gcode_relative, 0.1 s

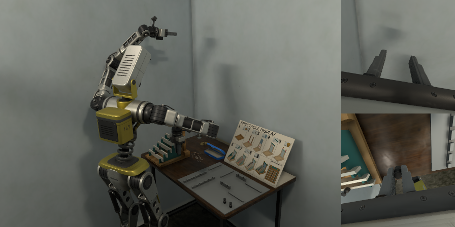R 316 -149 126, 0 0 -100, -39 -92 0, 15. L 539 -8 848, 90 -39 -17, -39 -92 0, 48. Base. Camera -1162 -1115 1018, 78 53 -33, 55 -84 -6

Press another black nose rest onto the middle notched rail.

T1 G91 G1 X10.4 Y20.4 Z2.8 A0.0 B0.0 C0.0 S0.0
